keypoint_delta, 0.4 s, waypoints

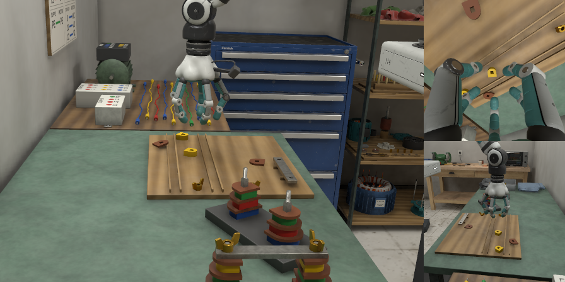R -24 328 1227, 1 100 -1, -99 1 -13, 68, tips 0 -48 146, 37 -12 147, 23 32 147, -23 31 147, -36 -12 147. Base. Camera 451, 1 31 95, 100 -4 0

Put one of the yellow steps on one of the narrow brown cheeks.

R495548518478501495520500506t500514498i486505496m491488496r508489496l513504496 B500500500
